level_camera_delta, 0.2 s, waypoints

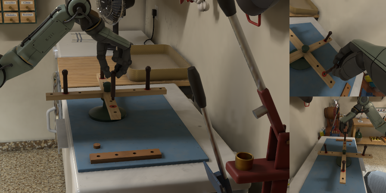R -92 457 1439, 0 100 0, 87 0 49, 12, tips 20 40 149, 31 72 149, 8 71 150, -14 52 68. Base. Camera 681, 1 35 94, 100 -3 0

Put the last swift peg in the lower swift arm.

R501508499500499500488t500508498i500496499m501495497r500499501 B501500500
